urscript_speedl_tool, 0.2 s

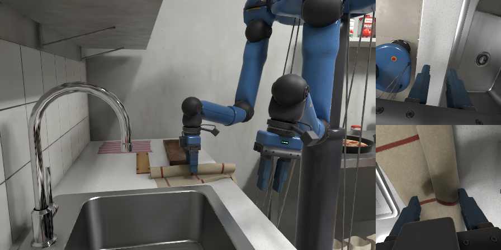R 15 329 1013, 0 100 0, -17 0 99, 66. L 192 248 625, -17 98 -5, -97 -18 -17, 30. Base. Camera 370, 0 17 99, 100 0 0

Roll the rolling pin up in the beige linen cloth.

speedl(in_tool([0.000, 0.008, 0.077, 0.00, 0.00, 0.00]), a=5) # right
rq_move(75) # right
speedl(in_tool([0.000, 0.000, 0.000, 0.00, 0.00, 0.00]), a=5) # left
rq_move(174) # left
set_base([0.000, 0.000, 0.00])
